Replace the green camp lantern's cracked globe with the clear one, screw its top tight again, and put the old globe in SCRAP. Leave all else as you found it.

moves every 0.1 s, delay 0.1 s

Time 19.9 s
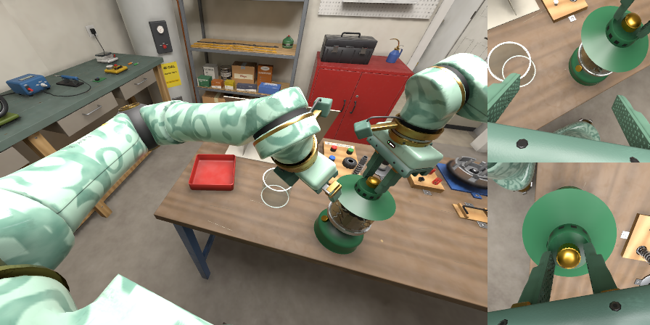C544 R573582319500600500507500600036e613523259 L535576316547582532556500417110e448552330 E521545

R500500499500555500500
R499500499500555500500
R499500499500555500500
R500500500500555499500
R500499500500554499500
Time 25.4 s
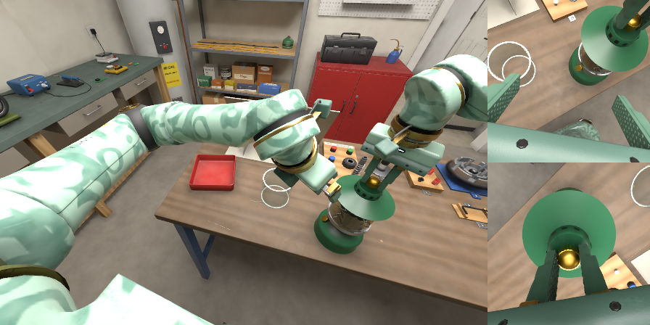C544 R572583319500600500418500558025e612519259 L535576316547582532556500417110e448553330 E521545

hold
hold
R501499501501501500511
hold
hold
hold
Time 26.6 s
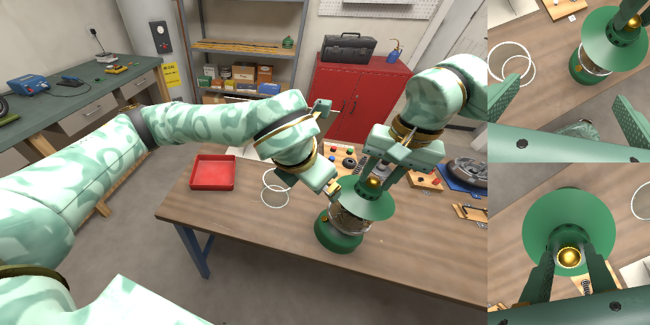C544 R573583319500600500416500555036e612519259 L535577316547582532556500417110e448553330 E521545

R500500500500544500500e501508502
R500500499500554500500
R500500499500554500500
R500499499500555500500
R500499500500555500500
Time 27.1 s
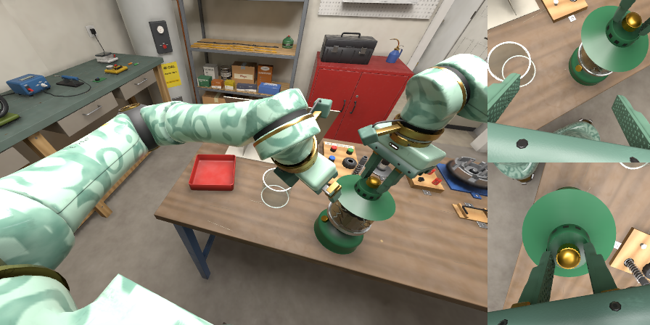C544 R573583319500600500486500599036e613523259 L535576316547582532556500417110e448552330 E521545

R499500500500555500500
R500500499500555500500
R500500499500554500500
R500500499500555500500
R499499500500555500500
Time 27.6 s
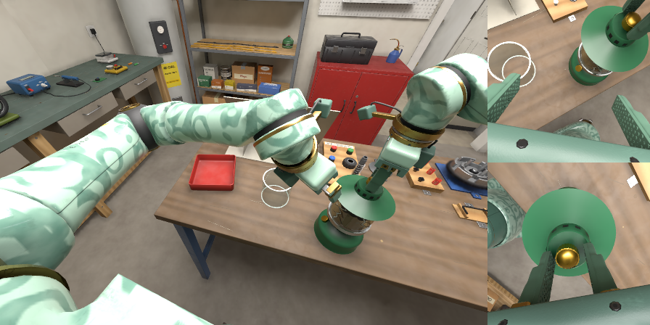C544 R573583319500600500579500562036e613526259 L535576316547582532556500417110e448552330 E521545

R499499500499554500500
R500500500499554500500
R500500499500555499500
R500500499500555499500e501513501
R500500499500554500500
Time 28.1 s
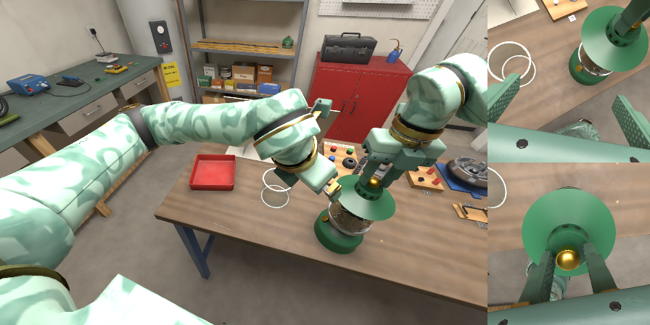C544 R573582319500600500593500464036e614531260 L535576316547582532556500417110e448552330 E521545

R500500499500555500500
R499499500500555499500
R499500499499554500500
R499500499499555500500
R500500500500555499500
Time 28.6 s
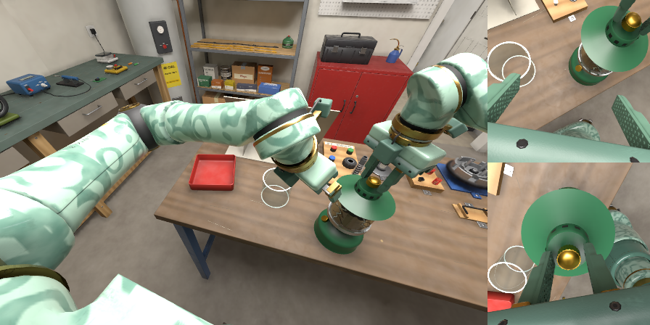C544 R573582319500600500505500400036e614537260 L535576316547582532556500417110e448552330 E521545

R500500500500555499500
R500500499500554500500
R500499499500554500500
R500500499500554500500
R499500500500551500500
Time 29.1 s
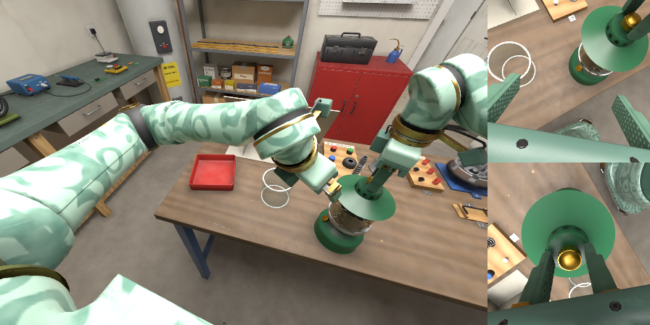C544 R573582319500600500423500436036e613543261 L535576316547582532556500417110e448552330 E521545

R499500500500532500500
R500500499
R500499499500501500500
R500499499500500500478
hold
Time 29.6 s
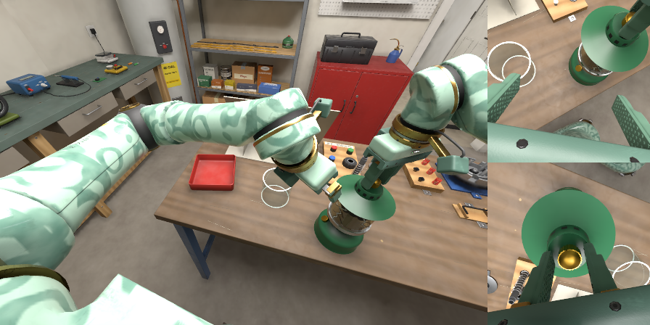C544 R573582319500600500404500471033e613545261 L535576316547582532556500417110e448552330 E521545

hold
hold
R501500500500496500500
R501500500500477500500
R501499500500456500500
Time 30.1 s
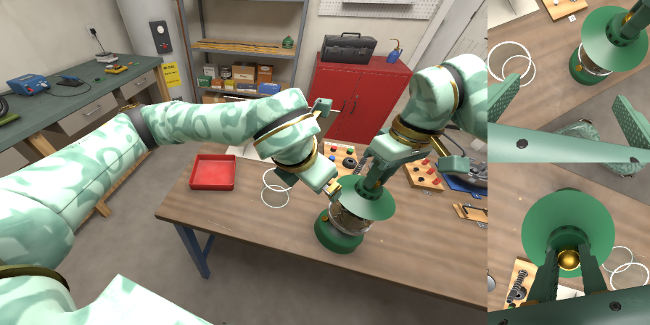C544 R573582319500600500414500449024e613544261 L535576316547582532556500417110e448552330 E521545

R500499500500446500500
R500499500500444500500
R500499500500444500500
R500499500500445500500
R500499500500446500500
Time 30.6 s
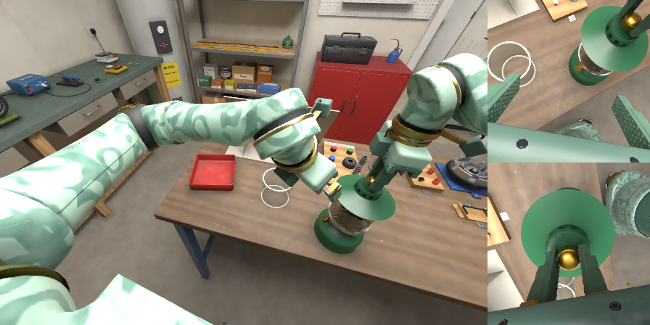C544 R573582319500600500490500400024e614537260 L535576316547582532556500417110e448552330 E521545

R500499500500445500500e501493498
R500499500500445501500
R500499499500445501500
R500499499500445500500
R500499499500445500500
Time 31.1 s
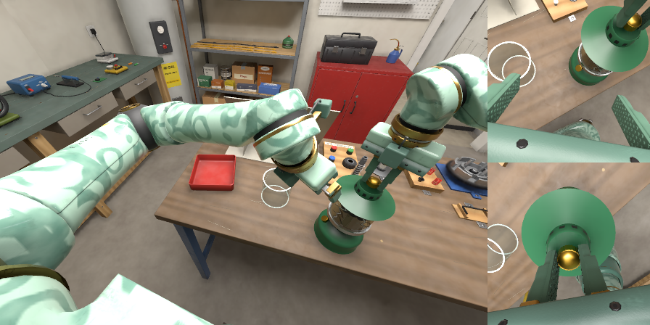C544 R573583319500600500581500442024e614532260 L535576316547582532556500417110e448552330 E521545

R500499499500446500500
R500499499500445500500
R500499499500445501500
R501499499500446501500
R501499499500446501500
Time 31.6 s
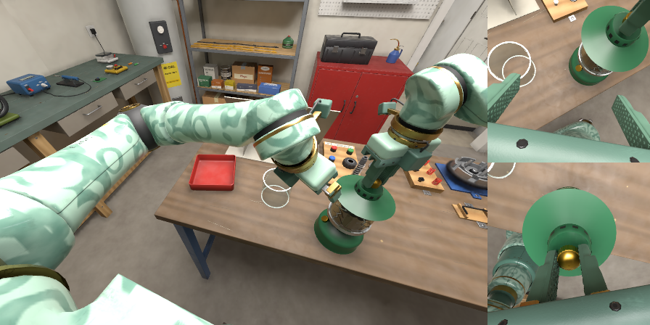C544 R573583319500600500592500540024e613527259 L535576316547582532556500417110e448552330 E521545

R501499499500445500500
R500499499500444500500
R501499500500445500500
R501499500500446500500
R501499500500445501500
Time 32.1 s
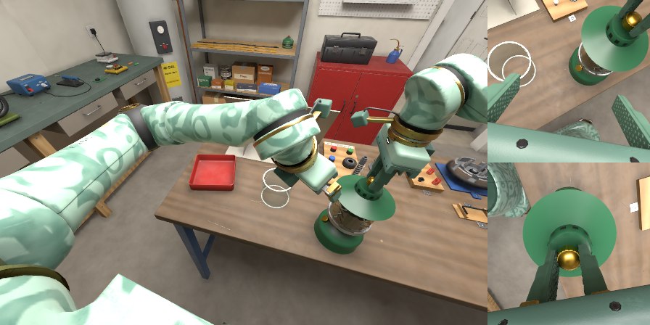C544 R572583319500600500511500599024e613523259 L535576316547582532556500417110e448552330 E521545

R501499500500446500500
R501499500500446500500
R501499500500445500500
R501499500500449500500
R501499500500468500500
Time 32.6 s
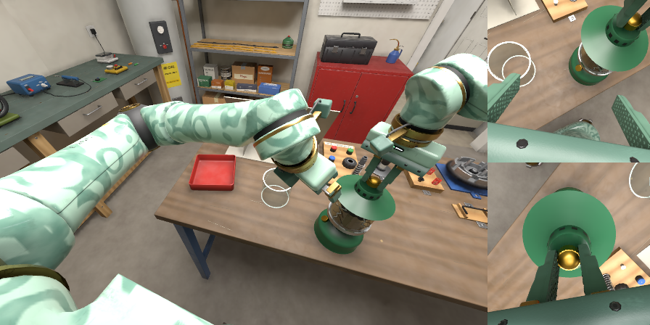C544 R572583319500600500422500563024e612519259 L535576316547582532556500417110e448552330 E521545

R501499500500488500500
hold
hold
R500499500500501500512
hold
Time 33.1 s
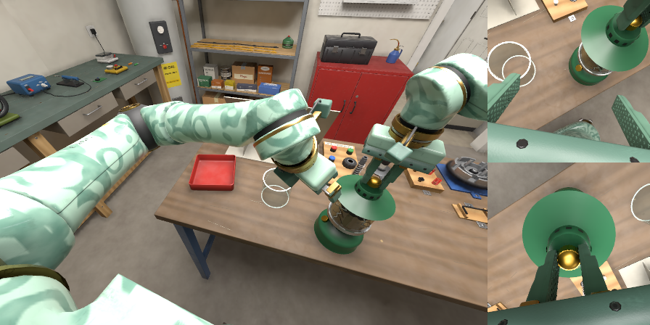C544 R573583319500600500416500554030e612519259 L535576316547582532556500417110e448552330 E521545

hold
hold
R500500500500504500500
R500500500500523500500
R500499499500544500500
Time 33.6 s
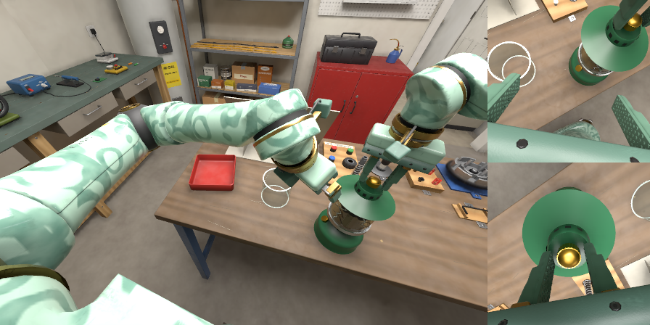C544 R573583319500600500425500566036e612519259 L535576316547582532556500417110e448552330 E521545

R500499499500553500500
R500500499500555500500
R500500500500554500500e502509501
R500500500500555499500
R500499500500555499500
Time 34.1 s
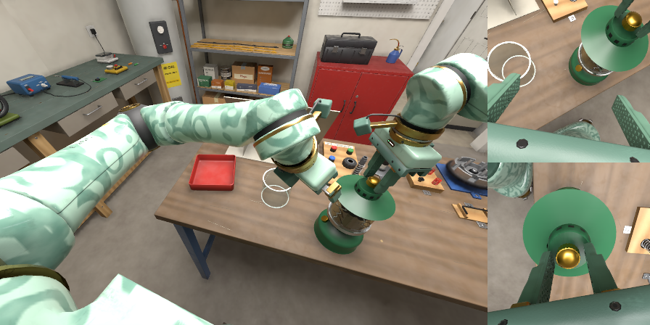C544 R573582319500600500527500596036e613523259 L535576316547582532556500417110e448552330 E521545

R499500499500555500500
R500500499500555500500
R500500499500555500500
R500500500500555500500
R499499500500555500500
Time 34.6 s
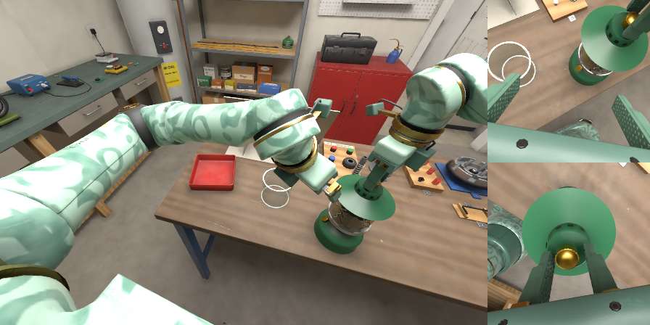C544 R573582319500600500594500535036e613527259 L535576316547582532556500417110e448552330 E521545

R499500499500555500500
R500499499500555499500
R500500499500555499500
R500500500500555500500e500512502
R499500500500555500500
